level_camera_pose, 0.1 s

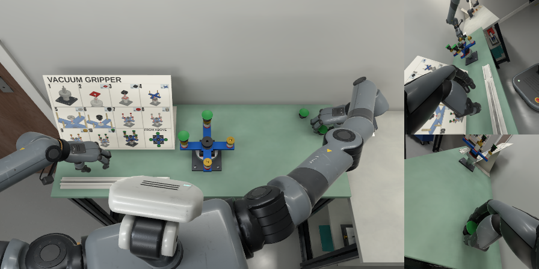R 463 1114 580, 0 100 1, -98 0 18, 24, tips 16 27 123, 25 67 125, 6 66 124, -13 41 60. L -338 988 382, 0 100 -1, -94 0 -34, 36, tips 17 -20 124, 26 -72 124, 6 -73 124, -13 -41 67. Camera 1141, 0 89 45, 100 0 0
R616779395500600501402500518024t500500500i500500500m500500500r500500500 L415747346500600499406500466036t500500500i500500500m500500500r500500500

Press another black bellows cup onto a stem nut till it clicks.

R616777395500600501402500517009t500504499i500497499m500499500 L415747345500600499406500466035m500499500
